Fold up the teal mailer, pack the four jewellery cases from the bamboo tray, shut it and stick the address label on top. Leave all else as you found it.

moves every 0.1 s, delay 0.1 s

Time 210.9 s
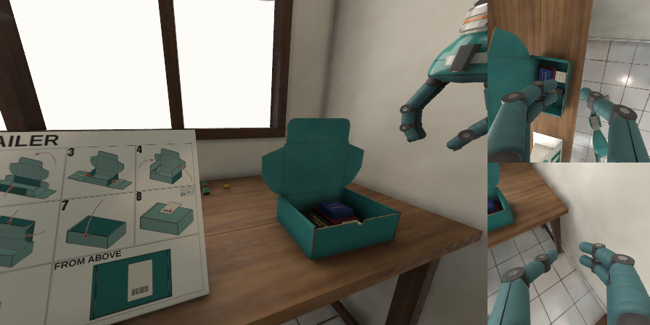C514 R635519269524570567597487479032t500475645i512524647m488524647e605492158 L583507326505597524532521408034t500526645i512475646m488475647e506455308 E546514

R499493507495481498500 L506487492501519503500
R499492507496481498500 L506486493501519503500
R499493507496481499500 L506487492501518502500
R499492507495481499500 L507486491501518502500
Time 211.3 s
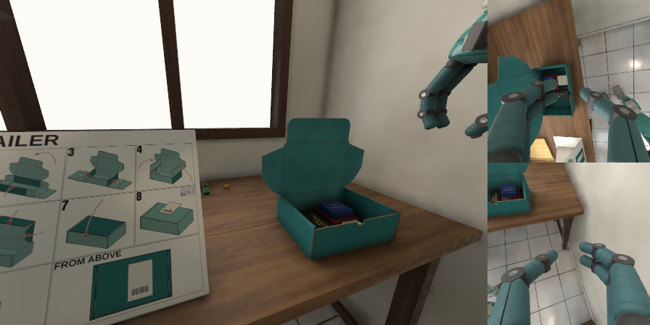C514 R634516272506575566599485508032t500475645i512524647m488524647e606489164 L586501323507597524504524403034t500526645i512475646m488475647e508453305 E546514

R499492507495481498500 L507484490501518503500
R500492508496481498500 L507484490501518503500
R499492508496482498500 L508482489501519503500
R499491509495482498500 L509481489501518503500
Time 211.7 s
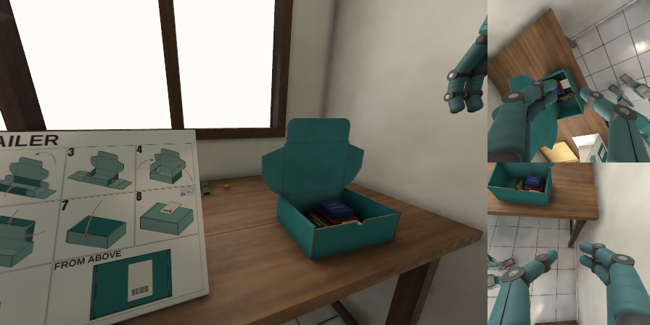C514 R633512275489579560592485536032t500475645i512524647m488524647e607487175 L589494318510597523476525406034t500526645i512475646m488475647e510450301 E546514

R499489511495481498500 L510479487501517502500
R498488511495482499500 L510479487501516502500
R499493507497490499500 L506487491500510501500
R500497502499497499500
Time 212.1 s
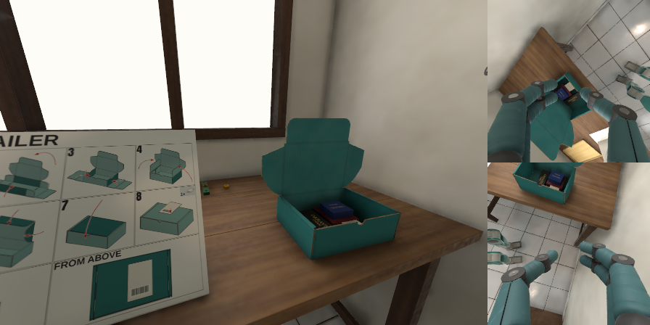C514 R632508279475583550579488560032t500475645i512524647m488524647e607481190 L593485313512597521453524415034t500526645i512475646m488475647e514447290 E546514

R500501500
hold
hold
hold
R500499499
